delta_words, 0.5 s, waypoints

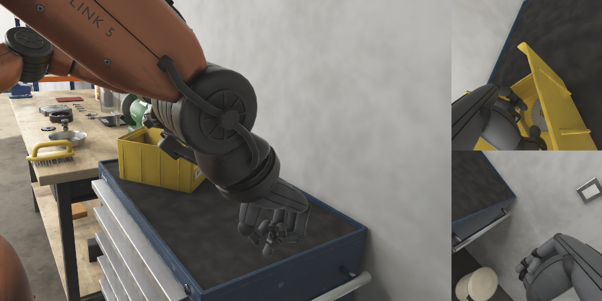R 66 253 360, 0 100 0, 83 0 56, 0, tips 17 37 67, 15 40 104, 5 37 62, -8 34 56. L -116 392 960, -15 99 -2, -98 -15 -9, 17, tips 14 -19 91, 14 -59 92, 5 -37 62, -8 -34 56. Camera 455, 2 34 94, 100 -6 0

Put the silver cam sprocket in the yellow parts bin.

R right 0t500500500i500501500m500500500r500500500 L left 15 up 139 near 3 ccw 1 tipright 2 close 1t499500500i500500500m500500499r500500500
